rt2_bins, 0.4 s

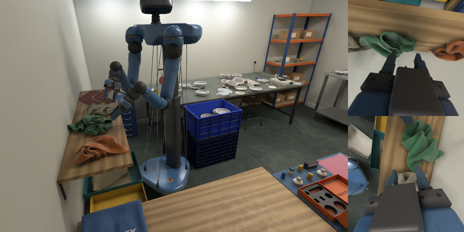R 534 66 1244, 51 26 -82, 86 -8 51, 49. L 619 226 1208, 68 -33 -66, 49 87 8, 50. Base. Camera 1111 1145 1676, -67 -61 -44, -67 75 -2

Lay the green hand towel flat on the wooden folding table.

0 170 124 118 95 138 158 122 129 132 117 117 125 129 119 128 128 128
